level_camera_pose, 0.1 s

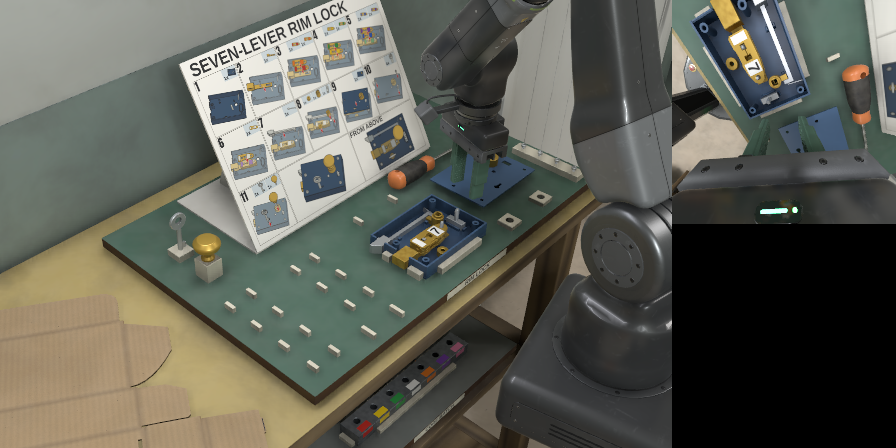R 222 789 1141, 0 100 -1, -47 1 88, 41. Base. Camera 1694, 1 61 79, 100 -2 0
R556697535500600499453501588041 B500500500

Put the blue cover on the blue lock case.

R561697547500600499494501600041
